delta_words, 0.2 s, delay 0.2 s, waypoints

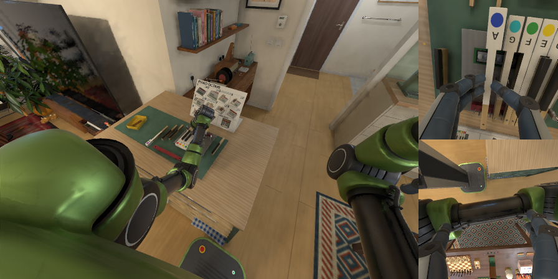R 297 216 21, 0 100 0, 50 0 87, 126, tips 0 -75 146, 12 74 147, -12 74 147. L -64 698 637, 8 100 -3, -89 9 45, 7, tips 0 12 145, 12 -12 147, -12 -12 146. Base. Head 30 48. Camera 1663, 0 75 67, 100 0 0

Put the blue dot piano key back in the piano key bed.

R tipaway 0 L down 7 close 7t500488494i500511495m500510496 B500500500
